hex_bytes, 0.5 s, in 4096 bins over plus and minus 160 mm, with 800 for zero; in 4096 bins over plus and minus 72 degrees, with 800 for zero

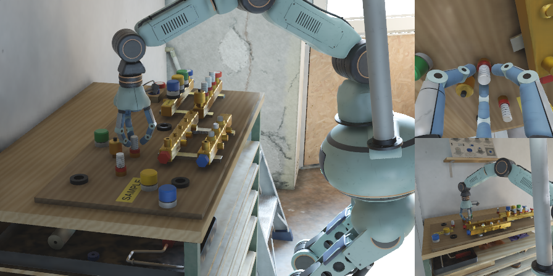R -195 635 1598, 1 100 1, 40 1 -92, 30, tips 0 -23 147, 20 11 147, -20 11 147. Base. Camera 700, 0 37 93, 100 0 0

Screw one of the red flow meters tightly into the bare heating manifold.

7FD80380B800800800D908008418007C17DC80583F7DC805800800800
